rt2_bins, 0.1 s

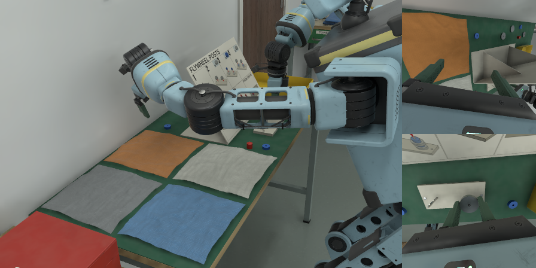R 408 -253 64, 1 -1 -100, 19 -98 1, 40. L 678 128 186, 11 -52 -85, -29 -83 47, 110. Base. Camera -61 1188 721, 43 -78 -46, -88 -46 -4

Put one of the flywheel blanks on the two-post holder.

0 128 128 126 128 128 128 177 128 128 128 128 128 128 0 128 128 128
